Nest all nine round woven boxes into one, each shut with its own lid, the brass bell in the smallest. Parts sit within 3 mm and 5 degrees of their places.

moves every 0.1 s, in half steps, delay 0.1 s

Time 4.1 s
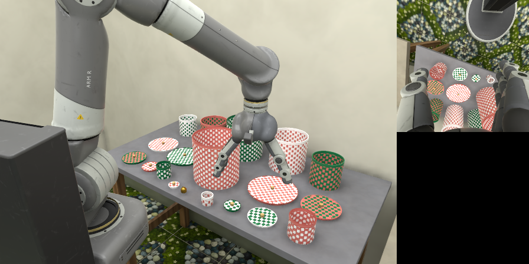C524 R532608426500600500407500537152t500408676i530590678m500590678r470590678e451493394

hold
Ri500503499r500503499
Ri500513494r500513494
Ri500520490r500520490
Ri500527483r500527483
Ri500521485r500521485
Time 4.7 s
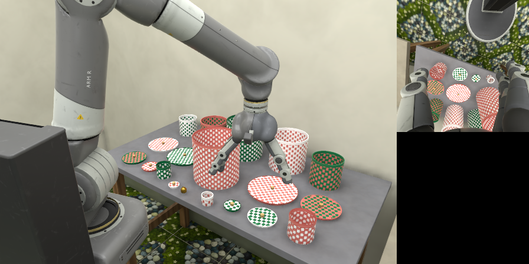C524 R532608426500600500407500537152t500407676i530611668m500590678r470611668e451493394

Ri500513490r500513490
Ri500507494r500507494
hold
Rt500501500m500499500
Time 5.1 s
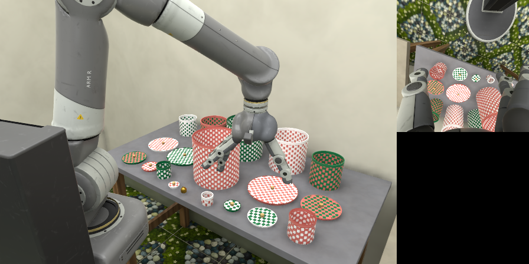C524 R532608426500600500407500537152t500407676i530624657m500590678r470624657e451493394

Rt500509500m500491500
Rt500512500m500488500
Rt500511499m500489499
Rt500509499m500490499
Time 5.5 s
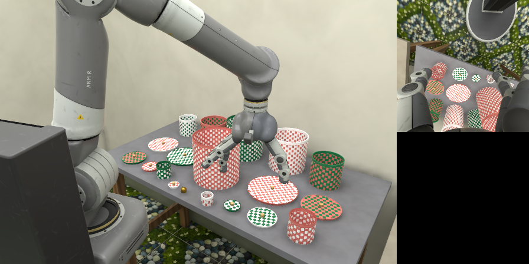C524 R532608426500600500407500537136t500419676i530625657m500578678r470625657e451493394

Rt500507500m500489500
Rt500507500m500488500
Rt500507500m500488500
Rt500507500m500488500
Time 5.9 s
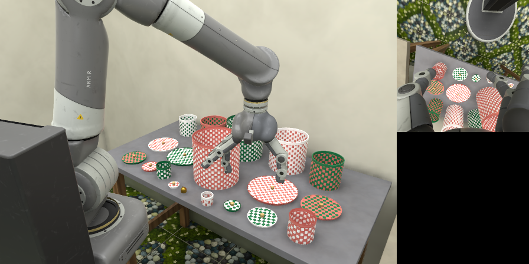C524 R532608426500600500407500537113t500427676i530625657m500564678r470625657e451493394

Rt500508500m500488500
Rt500508499m500488500
Rt500509500m500488497
Rt500509500m500488491
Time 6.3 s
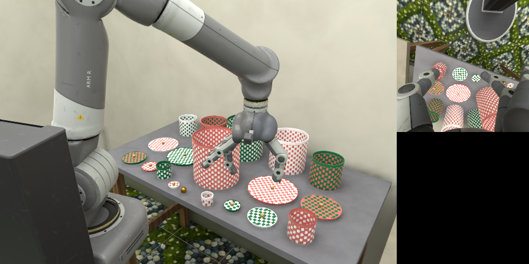C524 R532608426500600500407500537089t500436676i530625657m500549677r470625657e451493394

Rt500510500m500487484
Rt500510500m500488486
Rt500510500m500489492
Rt500511494m500491497
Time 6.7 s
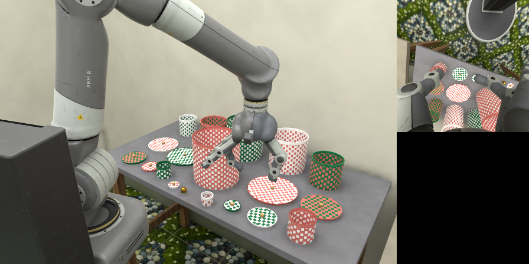C524 R532608426500600500407500537062t500447676i530625657m500532661r470625657e451493394

Rt500512489m500496499
Rt500511485m500496499
Rt500513487m500498500
Rt500510492
